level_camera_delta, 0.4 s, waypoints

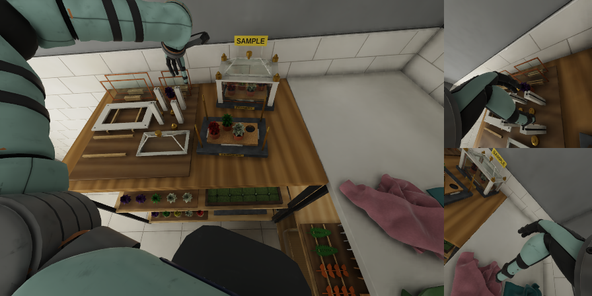R 400 205 145, 0 100 0, 14 0 99, 81, tips 13 -10 103, 18 89 104, 3 90 105. L -170 308 518, 0 100 -1, 65 -1 -76, 57, tips 13 -4 104, 20 -74 105, 6 -74 106. Base. Head 20 47. Camera 492, -5 83 55, 100 6 0

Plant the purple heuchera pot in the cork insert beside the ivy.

Rt500500500i500500500 L408555575501444500499t500500500i500501500m500500500 B500500500 E499500
